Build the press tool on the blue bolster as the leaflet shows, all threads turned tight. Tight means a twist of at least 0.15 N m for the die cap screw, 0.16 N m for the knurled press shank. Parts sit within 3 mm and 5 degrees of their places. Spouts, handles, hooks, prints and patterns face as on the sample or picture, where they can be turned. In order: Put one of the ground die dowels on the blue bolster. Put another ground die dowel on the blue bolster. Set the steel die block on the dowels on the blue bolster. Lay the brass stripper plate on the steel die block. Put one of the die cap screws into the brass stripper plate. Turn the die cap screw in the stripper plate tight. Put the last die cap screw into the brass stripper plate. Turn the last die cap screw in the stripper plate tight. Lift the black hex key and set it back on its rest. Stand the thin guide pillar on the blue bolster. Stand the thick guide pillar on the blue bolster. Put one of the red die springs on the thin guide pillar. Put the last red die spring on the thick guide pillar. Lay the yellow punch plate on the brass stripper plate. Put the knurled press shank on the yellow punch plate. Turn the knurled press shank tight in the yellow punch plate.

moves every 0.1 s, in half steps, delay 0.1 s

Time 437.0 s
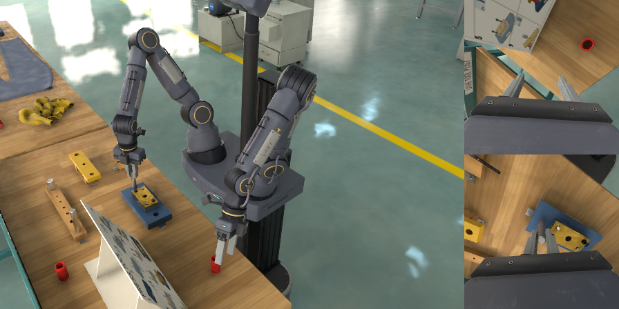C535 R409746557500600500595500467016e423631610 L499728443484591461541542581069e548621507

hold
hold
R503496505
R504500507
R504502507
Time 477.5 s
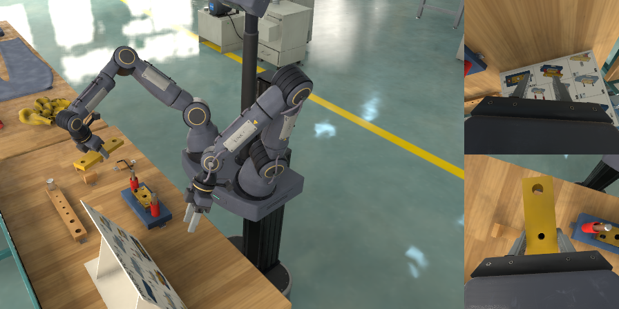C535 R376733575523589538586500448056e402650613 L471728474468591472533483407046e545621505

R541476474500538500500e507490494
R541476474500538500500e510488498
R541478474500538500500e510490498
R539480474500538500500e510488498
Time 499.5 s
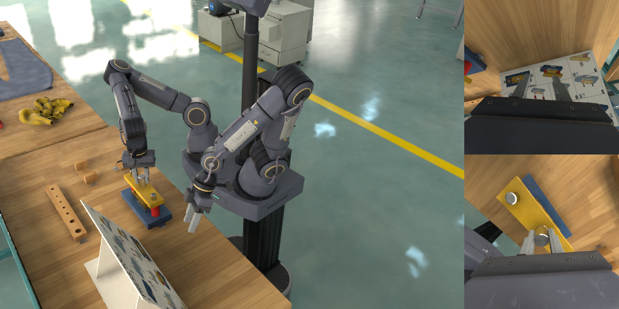C535 R422739541500600500400500492026e394663612 L471728474468591472533483407046e545621505

hold
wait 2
R500498502500546500500
R500498502500592500500e514474499
R500498502500614500500
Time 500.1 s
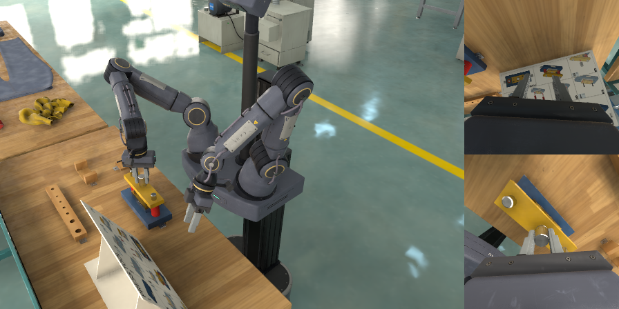C535 R422739541500600500401500513026e395661612 L471728474468591472533483407046e545621505

R500498502500616500500
R500498502500614500500e521464495
R500498502500614500500
R500498502500616500500
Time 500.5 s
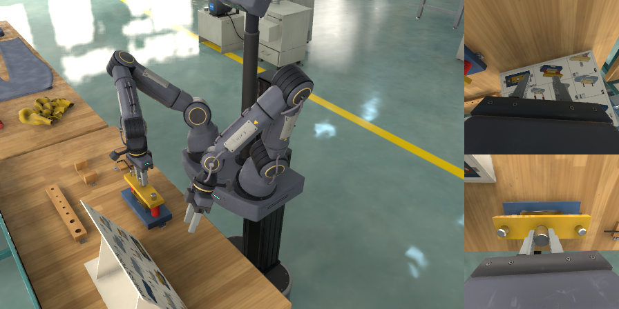C535 R422739541500600500442500581026e399654611 L471728474468591472533483407046e545621505

R500498502500614500500e525468494
R500498502500614500500
R500498502500616500500
R500498502500614500500e525472492
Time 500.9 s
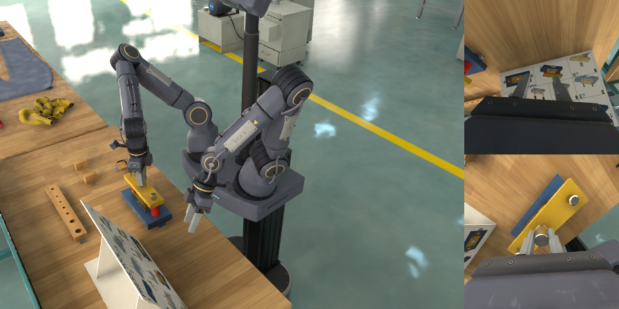C535 R422739541500600500521500598026e404647609 L471728474468591472533483407046e544621505

R500498502500614500500
R500498502500614500500
R500498502500612500500
R500498502500616500500e522478490
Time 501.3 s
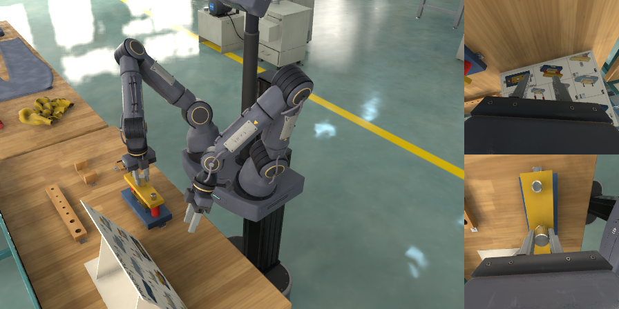C535 R422739541500600500586500551026e409641607 L471728474468591472533483407046e545621505

R500498502500614500500
R500498502500612500500
R500498502500612500500
R500498502500614500500e520484491
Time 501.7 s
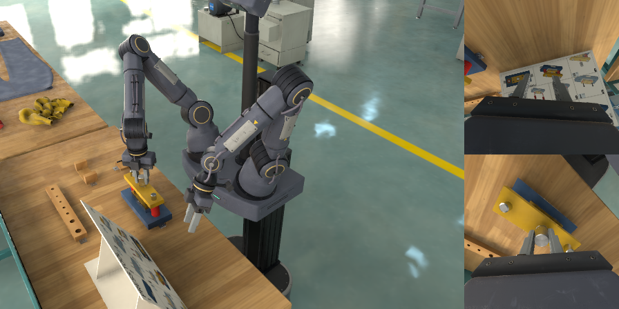C535 R422739541500600500596500473026e414636605 L471728474468591472533483407046e544621505

R500498502500614500500
R500498502500612500500
R500498502500614500500
R500498502500612500500
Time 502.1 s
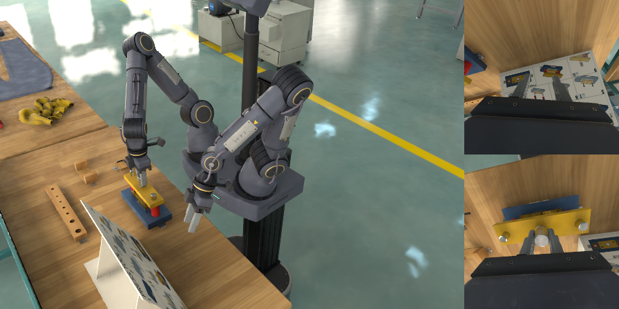C535 R422739541500600500545500411026e419633603 L471728474468591472533483407046e545621505

R500498502500614500500e517490492
R500498502500614500500
R500498502500612500500
R500498502500612500500
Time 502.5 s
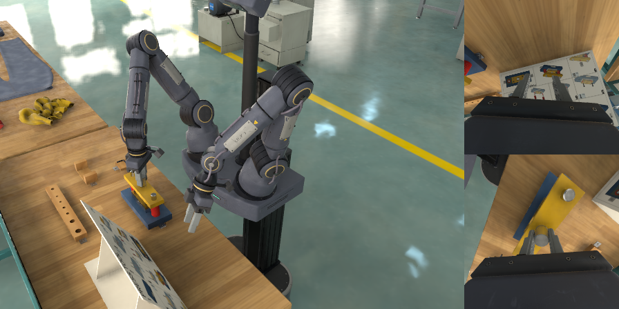C535 R422739541500600500465500406026e423630601 L471728474468591472533483407046e545621505

R500498502500616500500
R500498502500616500500
R500498502500604500510e513492493
R500498502500568500509
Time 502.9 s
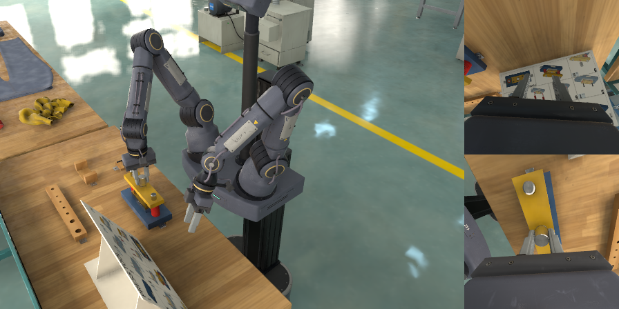C535 R422739541500600500407500462026e428628598 L471728474468591472533483407046e545621505

R500498502500526500500
hold
hold
hold
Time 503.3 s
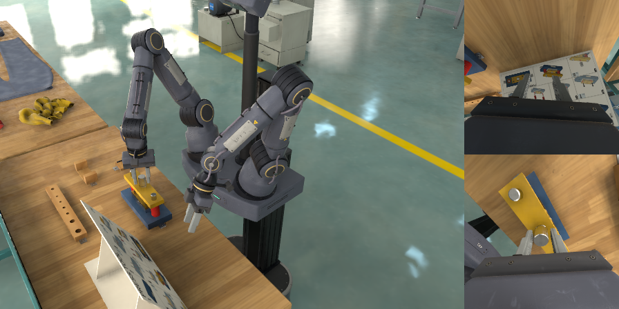C535 R422739541500600500402500482036e429627598 L471728474468591472533483407046e544621505

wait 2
R502500501500454500500
R502500501500408500500
R500500502500386500500
R500498502500386500500
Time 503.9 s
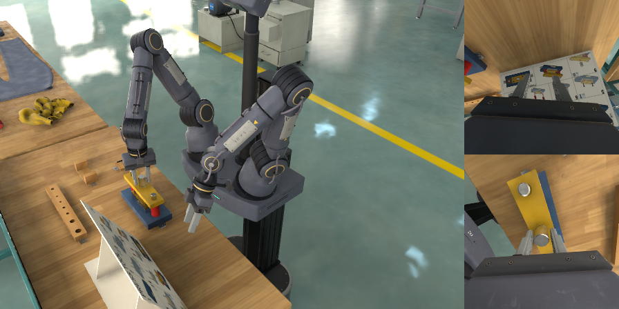C535 R422739541500600500412500452035e427628598 L471728474468591472533483407046e544621505

R502498501500386500500e477514514
R502498501500386500500
R500500502500386500500
R500500502500388500500
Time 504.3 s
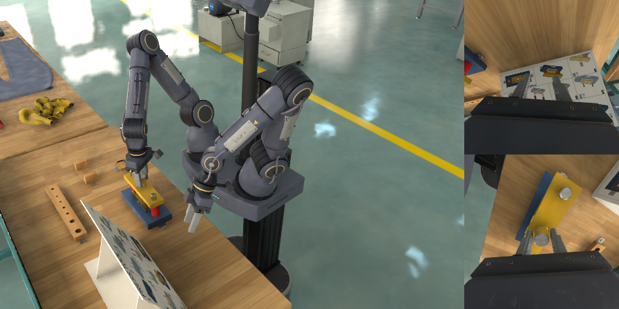C535 R422739541500600500476500403035e423630601 L471728474468591472533483407046e545621505

R500500502500386500500
R502498501500384500500e476516512
R502498501500386500500
R500500500500386500500
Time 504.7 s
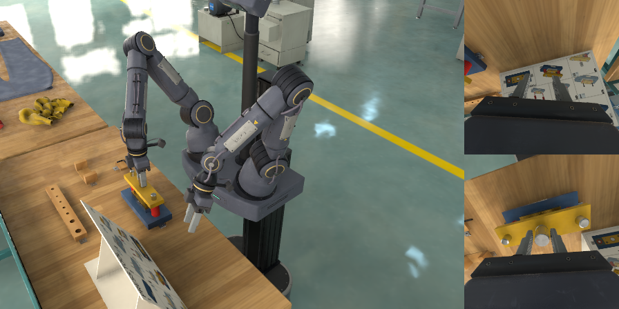C535 R422739541500600500555500416035e419633603 L471728474468591472533483407046e545621505

R500500502500390500500
R502498501500388500500e474520511
R502498501500386500500
R500500502500384500500
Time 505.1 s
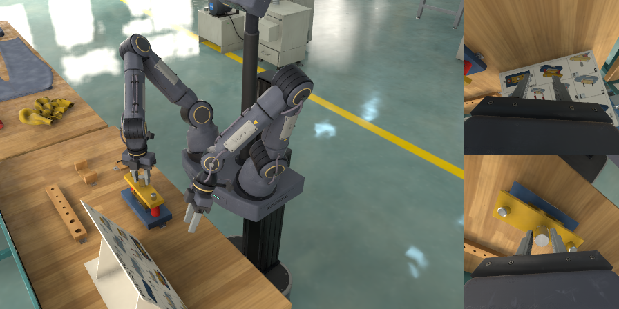C535 R422739541500600500596500472035e414637605 L471728474468591472533483407046e545621505

R500500502500388500500
R502498501500386500500e474528511
R502498500500386500500
R500500500500386500500
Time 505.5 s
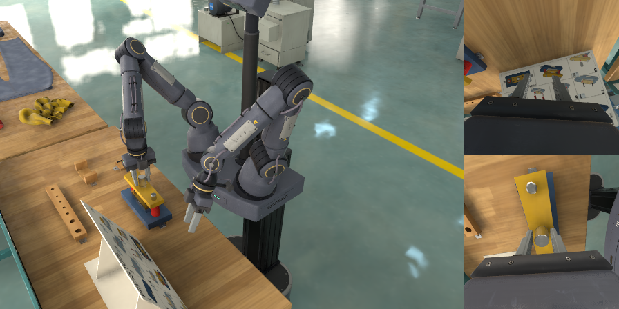C535 R422739541500600500580500560035e409641607 L471728474468591472533483407046e545621505

R500500502498388500500e474530511
R502498501498386500500
R502498501500388500500
R502500501500386502500
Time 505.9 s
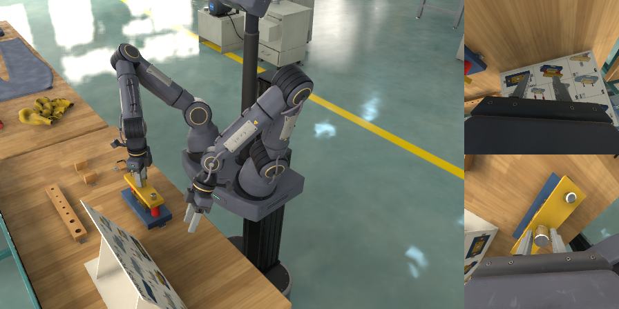C535 R422739541500600499510500600035e404648610 L471728474468591472533483407046e545621505

R502500501500388502500e473536507
R500498502500388500500
R500498500500388500500
R502500500500386500500
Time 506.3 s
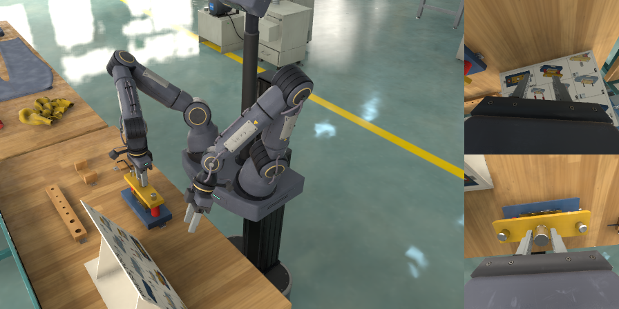C535 R422739541500600500434500575035e399655611 L471728474468591472533483407046e545621505

R502500501500386500500e476540504
R502500501500394500500
R500500502500432500500
R500498502500474500500
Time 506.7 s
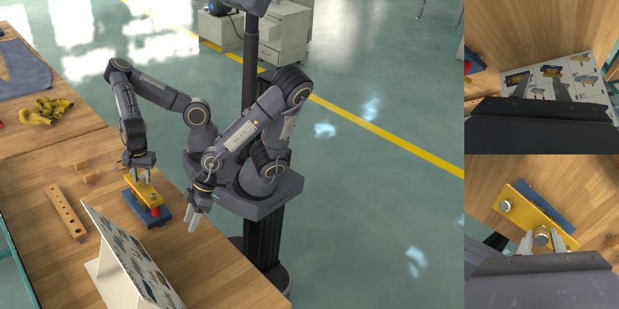C535 R422739541500600500400500504035e394662612 L471728474468591472533483407046e545621505

R502498501
R502498501500500500465
hold
hold
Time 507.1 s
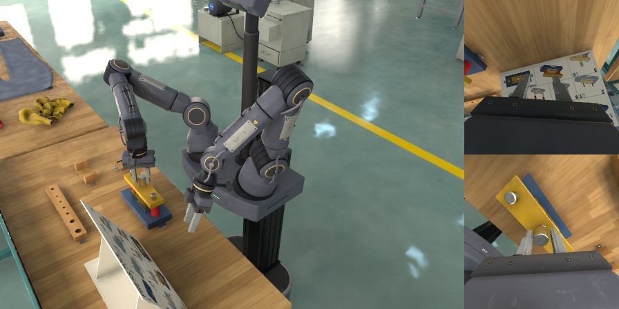C535 R422739541500600500400500492035e394663612 L471728474468591472533483407046e545621505

hold
hold
hold
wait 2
R500500500500546500500
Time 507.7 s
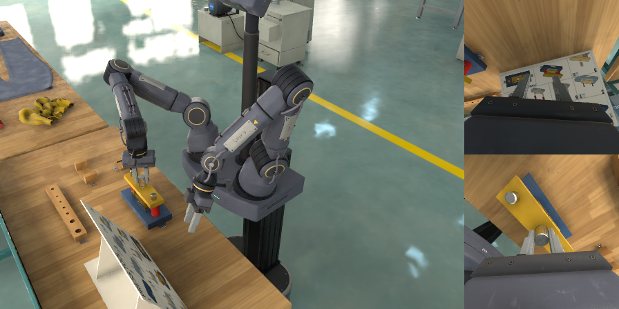C535 R422739541500600500400500492026e394663612 L471728474468591472533483407046e545621505

R500500500500592500500e514474497
R500500500500612500500
R500500500500614500500
R500500500500616500500e521466495
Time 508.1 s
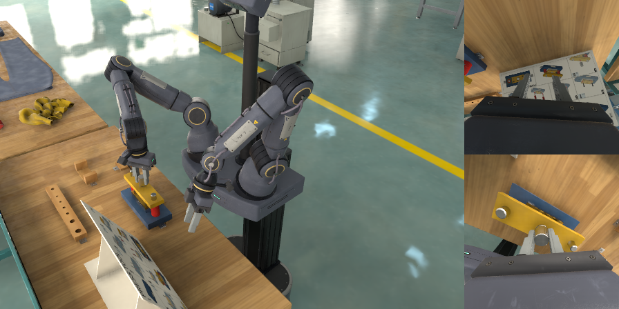C535 R422739541500600500409500542026e396658611 L471728474468591472533483407046e544621505

R500500500500614500500
R500500500500614500500
R500500502500614500500e523468494
R499500502500616500500
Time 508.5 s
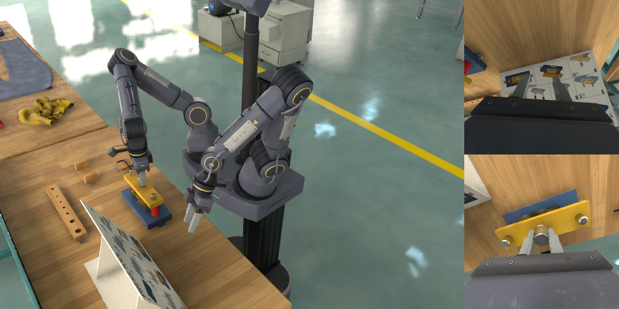C535 R422739541500600500469500595026e401651610 L471728474468591472533483407046e544621505

R499500502500614500500
R499500502500616500500e525472492
R499500502500616500500
R499500502500618500500
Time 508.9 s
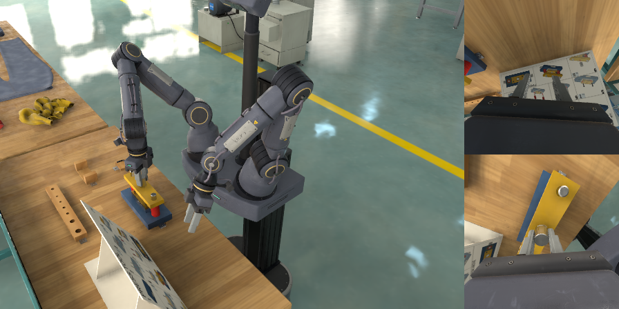C535 R422739541500600500548500588026e406644608 L471728473468591472533483407046e544621505

R499500502500616500500e523476492
R500500502500616500500
R500500502500614500500
R500500502500616500500
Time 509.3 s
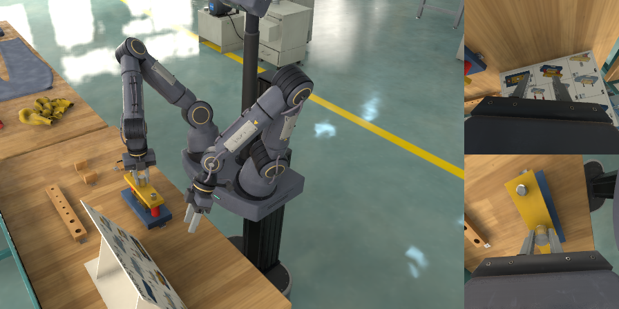C535 R422740541500600500597500525026e411639606 L471728474468591472533483407046e544621505

R501500504500614500500e521482493
R501500504500614500500
R501500504500614500500
R501500504500612500500
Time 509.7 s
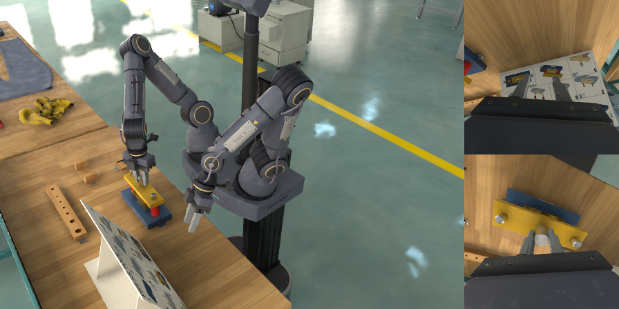C535 R422740541500600500583500444026e416635604 L471728474468591472533483407046e545621505

R500500502500616500500e518486491
R502500501500616500500
R502500501500614500500
R502500501500614500500
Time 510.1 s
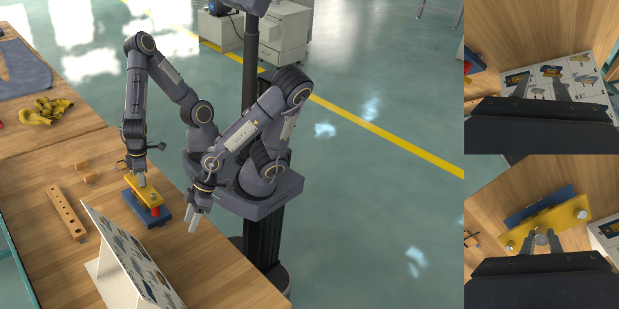C535 R422740541500600500516500401026e421632602 L471728474468591472533483407046e545621505

R502500501500612500500
R502500501500614500500e516490490
R502500501500614500500
R502500501500614500500
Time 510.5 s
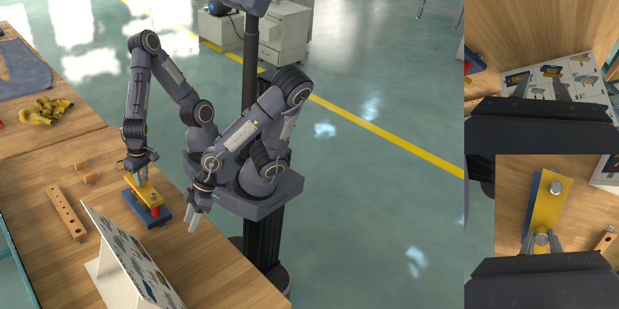C535 R422740541500600500447500415026e425629599 L471728474468591472533483407046e545621505

R502500501500606500510
R502500500500568500509
R500500500500528500500
R500498502
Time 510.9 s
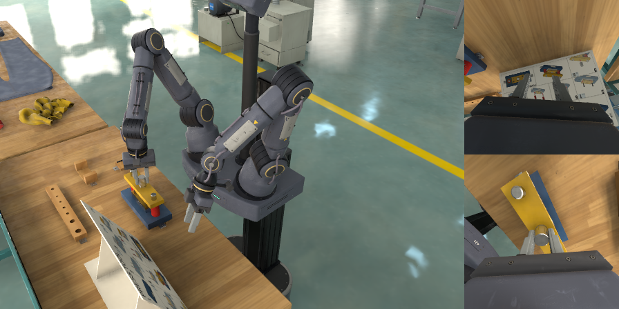C535 R422740541500600500403500475026e429627597 L471728474468591472533483407046e545621505

hold
hold
hold
hold
hold
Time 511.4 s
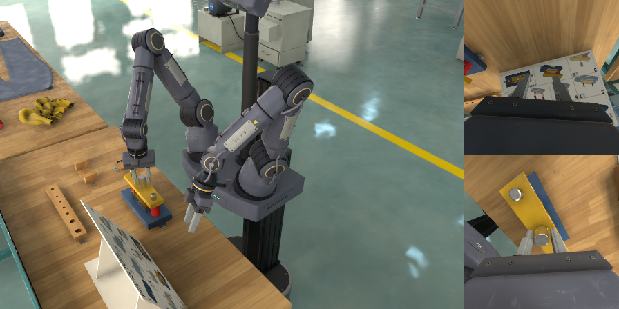C535 R422740541500600500402500481035e429627597 L471728474468591472533483407046e545621505

R500500502500454500500e487508505
R500500502500408500500
R500500502500390500500
R502498500500386500500
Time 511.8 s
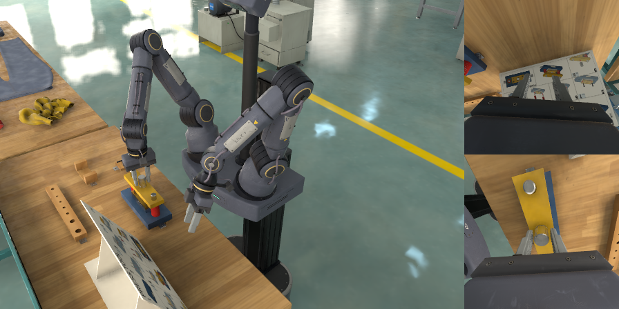C535 R422740541500600500413500451035e427628598 L471728474468591472533483407046e545621505

R502498500500388500500e476512510
R500500502500386500500
R500500502500386500500
R502500501500388500500
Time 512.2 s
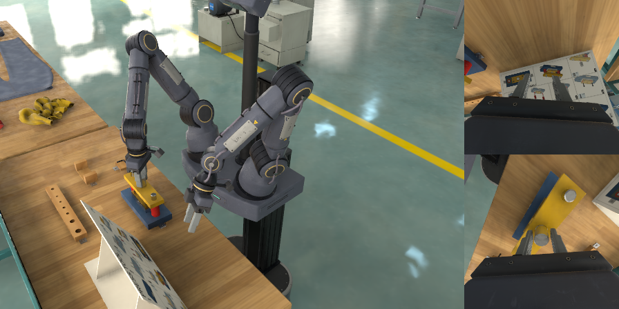C535 R422740541500600500487500401035e423631601 L471728474468591472533483407046e544621505

R502498501500388500500e478516512
R500498502500388500500
R500500502500386500500
R502500501500386500500
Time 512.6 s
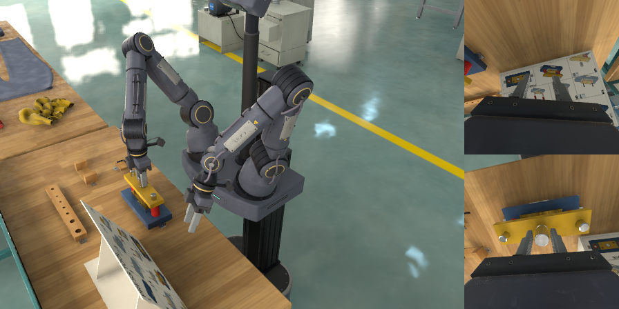C535 R422740541500600500563500422035e419633603 L471728474468591472533483407046e545621505

R502498501500388500500e474520511
R502498501500386500500
R500500500500384500500
R500500502500386500500
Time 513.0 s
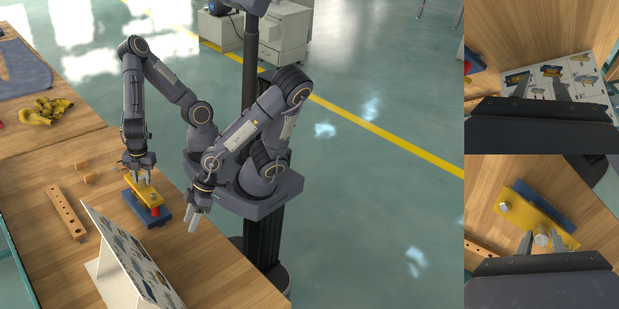C535 R422740541500600500600500494035e414637605 L471728474468591472533483407046e544621505

R500498502500388500500e474524512
R500498502500388500500
R502500501500388500500
R502500501500386500500e475528508
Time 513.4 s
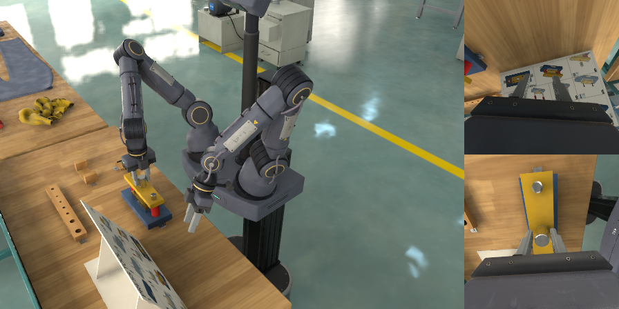C535 R422740541500600500573500568035e409642607 L471728474468591472533483407046e544621505

R502500501500386500500
R500498500498388500500
R502498500498388500500e473532509
R502500501500388502500
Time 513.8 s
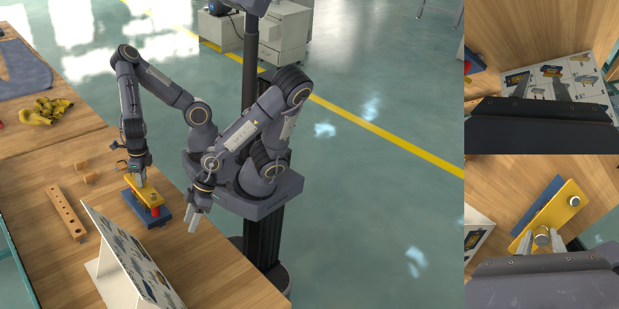C535 R422740541500600500499500600035e404647609 L471728474468591472533483407046e545621505

R500500502500388500500
R500500502500388500500e477538508
R502498501500388500500
R502498501500388500500
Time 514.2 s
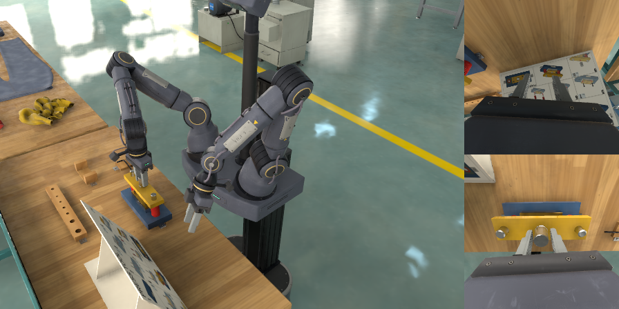C535 R422740541500600500426500568035e398655611 L471728474468591472533483407046e545621505

R502498501500388500500e476538504
R502500501500392500500
R500500500500432500500
R500500500500474500500
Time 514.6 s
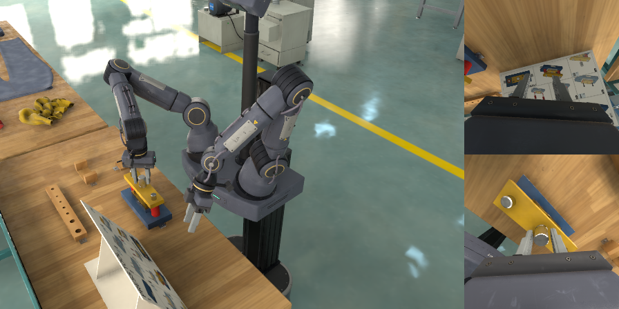C535 R422740541500600500400500497035e394662612 L471728474468591472533483407046e545621505

R502498501
R502498501500500500465
hold
hold
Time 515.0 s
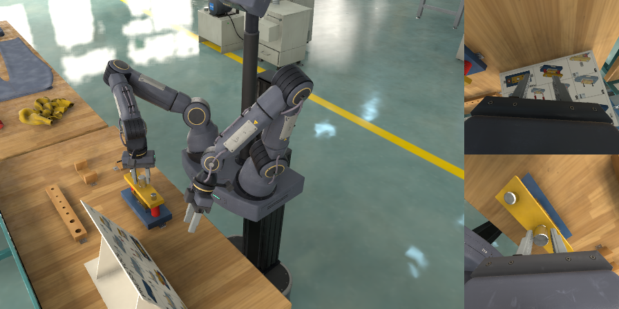C535 R422740541500600500400500492035e394663612 L471728474468591472533483407046e545621505

hold
hold
hold
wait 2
R500500502500546500500
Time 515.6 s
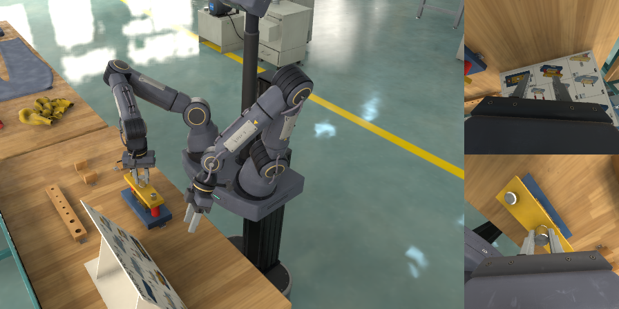C535 R422740541500600500400500492026e394663612 L471728474468591472533483407046e545621505

R500500502500592500500e514472499
R500500502500614500500
R500500500500616500500
R500500502500614500500e521468495
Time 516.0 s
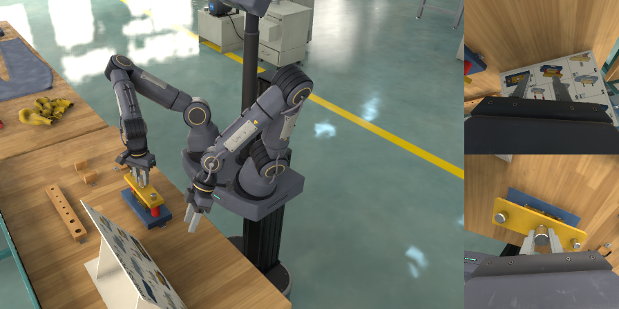C535 R422740541500600500414500552026e396658611 L471728474468591472533483407046e544621505

R500500502500614500500
R500500502500614500500
R500500502500616500500e523468492
R500500502500614500500
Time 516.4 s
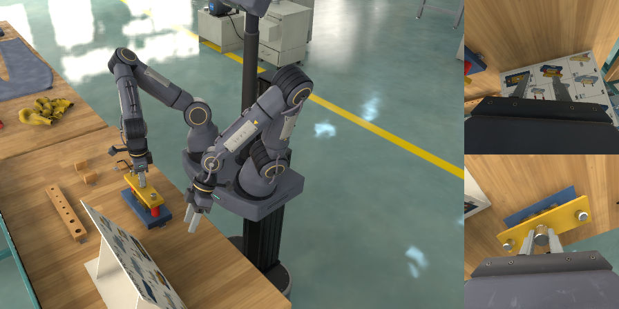C535 R422740541500600500480500598026e401651610 L471728474468591472533483407046e544621505

R500500502500612500500
R500500502500614500500
R500500502500614500500e523474492
R500500502500612500500
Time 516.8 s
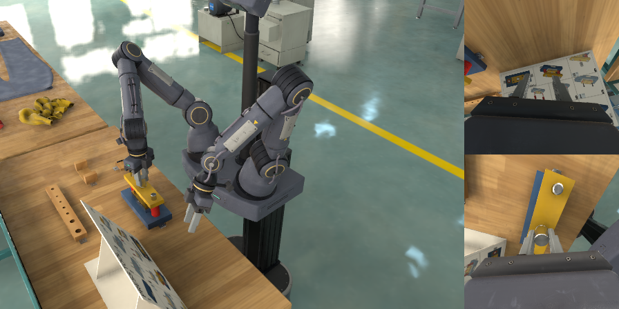C535 R422740541500600500557500582026e406644608 L471728474468591472533483407046e544621505

R500500502500616500500
R500500502500614500500
R500500502500612500500e520482491
R500500502500612500500
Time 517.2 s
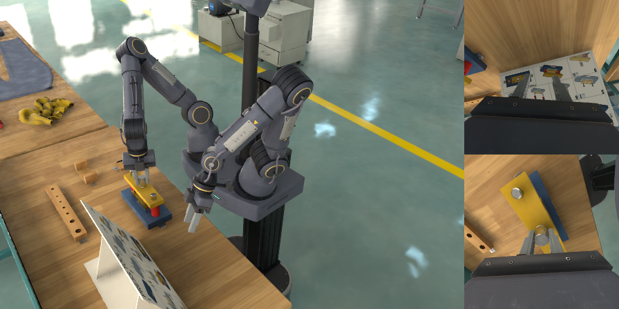C535 R422740541500600500599500513026e412639606 L471728474468591472533483407046e544621505

R500500502500612500500
R500500502500614500500
R500500502500614500500e520484491
R500500502500614500500
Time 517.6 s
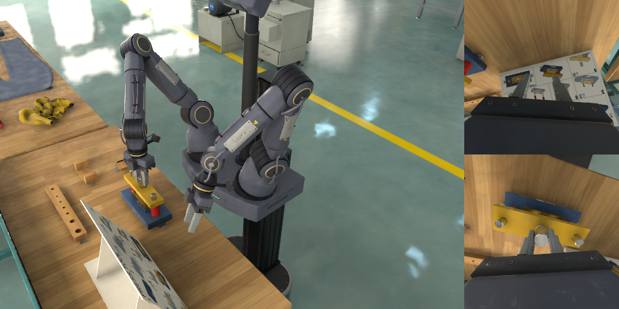C535 R422740541500600500577500437026e416635604 L471728474468591472533483407046e545621505

R500500502500614500500
R500500502500612500500
R500500502500614500500e516488490
R500500502500612500500
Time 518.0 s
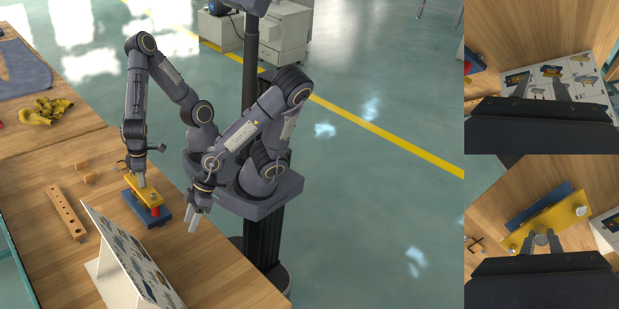C535 R422740541500600500516500401026e421632601 L471728474468591472533483407046e545621505

R500500502500614500500
R500500502500612500500
R500500502500614500500
R500500502500614500500e516492490
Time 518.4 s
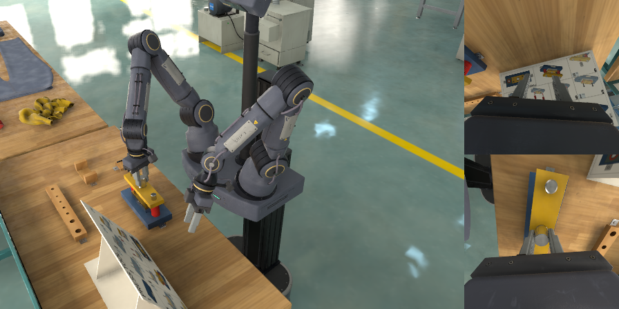C535 R422740541500600500431500428026e425629599 L471728474468591472533483407046e545621505

R500500502500604500510
R500500502500570500509
hold
hold
